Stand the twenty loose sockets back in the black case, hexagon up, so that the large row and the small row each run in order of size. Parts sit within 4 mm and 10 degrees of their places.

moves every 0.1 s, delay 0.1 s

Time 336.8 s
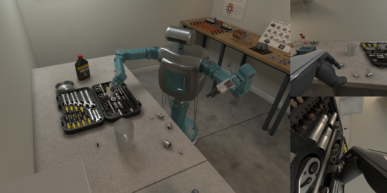C535 R425722557433575504492498400013t515527624i515565625m507545562e451675651 L594663496453579539564500577017t515476624i515430626m507457574e655681535

R500500500
hold
R501501500
R500501500
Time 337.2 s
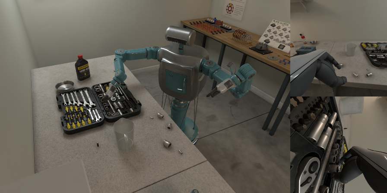C535 R426722558433575504492498400013t515527624i515565625m507545562e450675651 L594663496453579539564500577017t515476624i515430626m507457574e655681535

R500502500
hold
R500502500
R500501500
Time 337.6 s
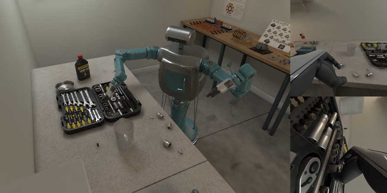C535 R426722558433574504492498400013t515527624i515565625m507545562e450675651 L594663496453579539564500577017t515476624i515430626m507457574e655681535

R500500501
hold
R499499501
R500498502
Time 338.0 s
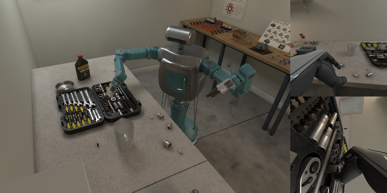C535 R426722558433574504492498400013t515527624i515565625m507545562e450675651 L594663496453579539564500577017t515476624i515430626m507457574e655681535

R501498502
R502498500
R503498498
hold
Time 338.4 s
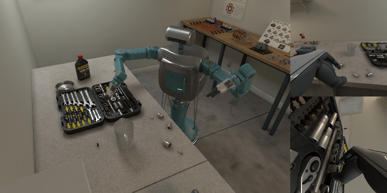C535 R426721558433574504492498400013t515527624i515565625m507545562e450675651 L594663496453579539564500577017t515476624i515430626m507457574e655681535

R501500499
hold
R500501500
R500502500
hold
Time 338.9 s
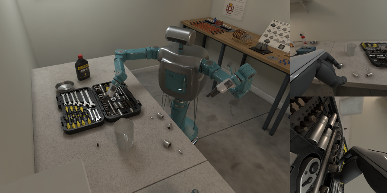C535 R426722558433574504492498400013t515527624i515565625m507545562e450675651 L594663496453579539564500577017t515476624i515430626m507457574e655681535

R500501500
R500501500
hold
R500501500
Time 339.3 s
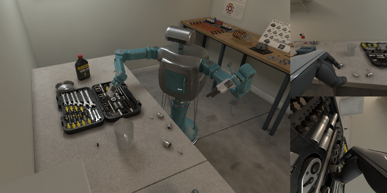C535 R426722558433575504492498400013t515527624i515565625m507545562e450675651 L594663496453579539564500577017t515476624i515430626m507457574e655681535

R500501500
R500501500
R500501499
R501501499
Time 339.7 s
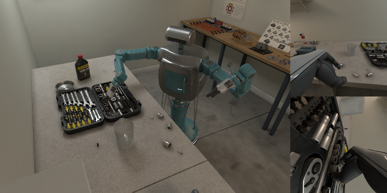C535 R426723558433575504492498400013t515527624i515565625m507545562e450676651 L594663496453579539564500577017t515476624i515430626m507457574e655681535

R501502500
hold
hold
R500502500
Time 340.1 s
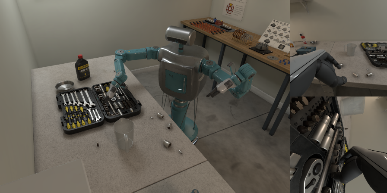C535 R426723558433574504492498400013t515527624i515565625m507545562e450676651 L594663496453579539564500577017t515476624i515430626m507457574e655681535

hold
R500503500
hold
R500502500
hold
R500501500500500500500
R500501501499500500500
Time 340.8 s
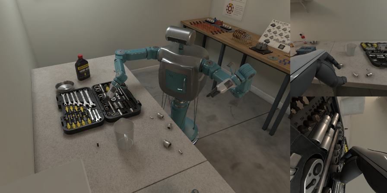C535 R426723558433574503492497400013t515527624i515565625m507545562e450676651 L594663496453579539564500577017t515476624i515430626m507457574e655681535

R500500500500500500500
hold
hold
hold
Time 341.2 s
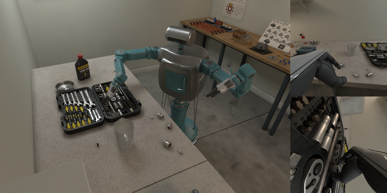C535 R426723558433574503492497400013t515527624i515565625m507545562e450676651 L594663496453579539564500577017t515476624i515430626m507457574e655681535

hold
Rt501512497i502489497
Rt501505499i501496499
Rt500499500i500501500
Rt500499500i500501500
Rt500498500i500502500
Rt500498500i500502500
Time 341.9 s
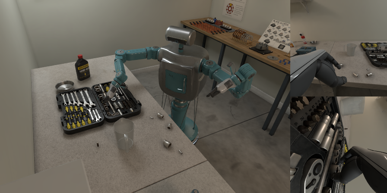C535 R426723558433574503492497400016t516525624i515566625m507545562e450676651 L594663496453579539564500577017t515476624i515430626m507457574e655681535

Rt500498500i500503500
Ri500504500
hold
hold
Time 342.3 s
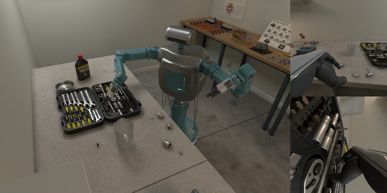C535 R426723558433574503492497400019t515523624i515569625m507545562e450676651 L594663496453579539564500577017t515476624i515430626m507457574e655681535

hold
R501491499500500499500
R503480499500501498500
R506468497500502497500m500499503
R511464496501504495500t500497500i500503500m500499506
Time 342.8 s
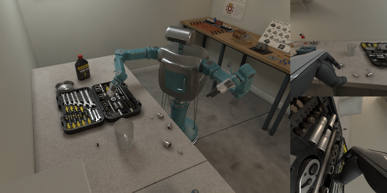C535 R427718557435576504491497400019t515523624i515570625m507545562e451673651 L594663496453579539564500577017t515476624i515430626m507457574e655681535

R519465494501508491500t500494500i500506500
R527471493501511487500m499500506e509480479
R533479493500513486500m499500506
R537485494499513486500m500500505
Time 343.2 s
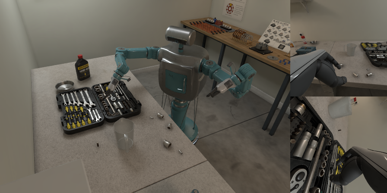C535 R437705555447584512479500402026t515518624i515575625m506544569e454666643 L594663496453579539564500577017t515476624i515430626m507457574e655681535

R539489497498513486500m500500504
R541490499497513487500
R544491501496513487500
R547493503495513487500
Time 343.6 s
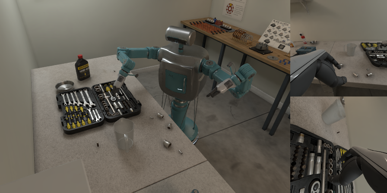C535 R454701554467593517461503408028t515517624i515576625m506544574e457663637 L594663496453579539564500577017t515476624i515430626m507457574e655681535

R548495505493513488500e504496494
R549496506492512488500e504496494
R549496506491512488500e503499495
R549499507490512488500e503502494
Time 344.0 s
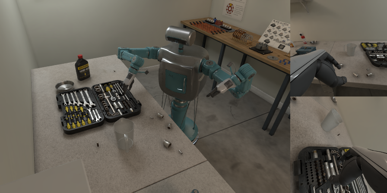C535 R475698557487599511446502416028t515517624i515576625m506544574e459662635 L594663496453579539564500577017t515476624i515430626m507457574e655681535

R547501506488511489500
R546502506487510489500
R543504504487508489500
R540506501487507489500
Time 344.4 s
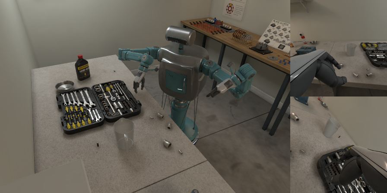C535 R496699559504600494434498425028t515517624i515576625m506544574e460665632 L594663496453579539564500577017t515476624i515430626m507457574e655681535

R535509498486506489500
R530512495486504488500
R523514490486501487500
R515516486486499486500e495524506
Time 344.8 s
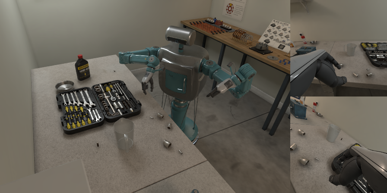C535 R511703557519594474428495431028t515517624i515576625m506544574e461673629 L594663496453579539564500577017t515476624i515430626m507457574e655681535

R508519482487497486500
R503521479488495486500
R498522477490494486500
R496522478491494487500
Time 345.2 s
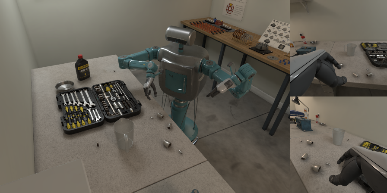C535 R515710549539582459431497427028t515517624i515576625m506544574e458685634 L594663496453579539564500577017t515476624i515430626m507457574e655681535

R496520482492495489500
R497518486494496491500
R500516489495498493500
R501514492496499495500
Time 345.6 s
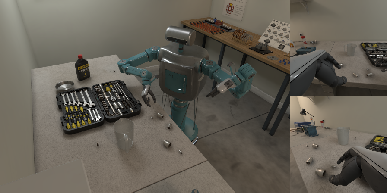C535 R514718541554571455436500423028t515517624i515576625m506544574e458695638 L594663496453579539564500577017t515476624i515430626m507457574e655681535

R502508496
hold
R500500500
hold
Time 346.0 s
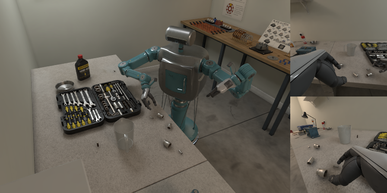C535 R515720540557568454437500423028t515517624i515576625m506544574e459697638 L594663496453579539564500577017t515476624i515430626m507457574e655681535

hold
Re498490499
Re496480498
Re495474497
Re496473497
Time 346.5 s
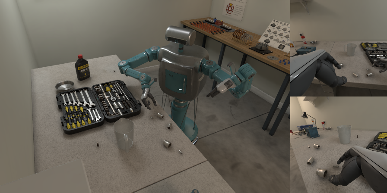C535 R515720540557568454437500423028t515517624i515576625m506544574e457690638 L594663496453579539564500577017t515476624i515430626m507457574e655681535

Re497472497
Re499479497
hold
R499500499
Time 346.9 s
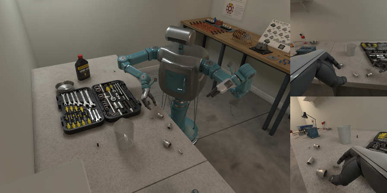C535 R515720540557568454437500423028t515517624i515576625m506544574e456682636 L594663496453579539564500577017t515476624i515430626m507457574e655681535

hold
R500500500
hold
R502501499
R506506495
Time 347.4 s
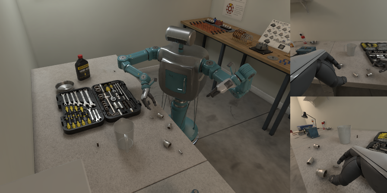C535 R515721540557568454437500423028t515517624i515576625m506544574e457682636 L594663496453579539564500577017t515476624i515430626m507457574e655681535

R511511490
R515515487
R516515486
R514514488e511508485
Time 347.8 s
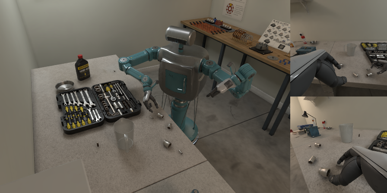C535 R520725535557568454437501422028t515517624i515576625m506544574e461687630 L594663496453579539564500577017t515476624i515430626m507457574e655681535

R511511491
R508509493
R506507495
R505505496
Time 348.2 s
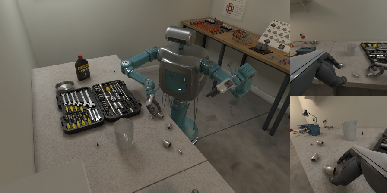C535 R524730532557568454437500423028t515517624i515576625m506544574e464690626 L594663496453579539564500577017t515476624i515430626m507457574e655681535

R504504497
R503503498
R502502498
R501501499
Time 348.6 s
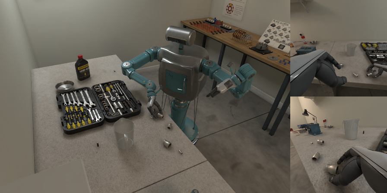C535 R526731531557568454437500423028t515517624i515576625m506544574e465691625 L594663496453579539564500577017t515476624i515430626m507457574e655681535

hold
Rt500501500
Rt500505500i500496500
hold
Rt500505500i500496500
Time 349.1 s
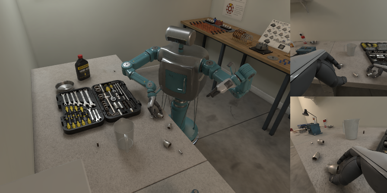C535 R526732530557568454437500423023t515521624i515574625m506544574e465691625 L594663496453579539564500577017t515476624i515430626m507457574e655681535

Rt500504500i500496500
Rt500504500
Rt500504500i500496500
Rt500504500i500496500
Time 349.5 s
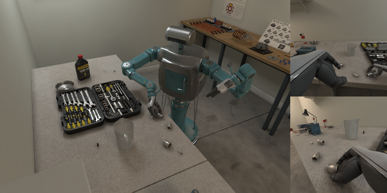C535 R526732530557568454437500423017t516525624i515570625m506544574e465691625 L594663496453579539564500577017t515476624i515430626m507457574e655681535

Rt500504500
Rt500501500i500496500
Rt500503499i500497499
Rt500508498i501492498m500500497
Rt501514496i502488497
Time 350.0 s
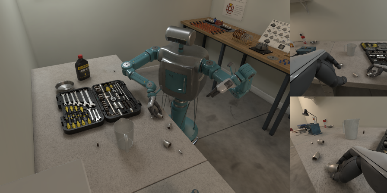C535 R526732530557568454437500423015t516526624i515568625m506544574e465691625 L594663496453579539564500577017t515476624i515430626m507457574e655681535

Rt501514496m500500497
Rt501514496i501487497m500500497
Rm500500497
R500500500m500500497
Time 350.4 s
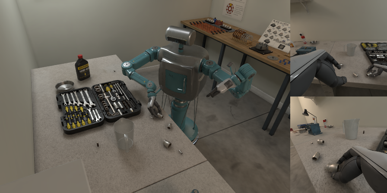C535 R526732530557568454437500423012t515528624i515567625m506544570e465691625 L594663496453579539564500577017t515476624i515430626m507457574e655681535

Rt501514496i502486496m500500497
R500499500m500500497
R499495500m500500497
R498490500500500501500m500500497
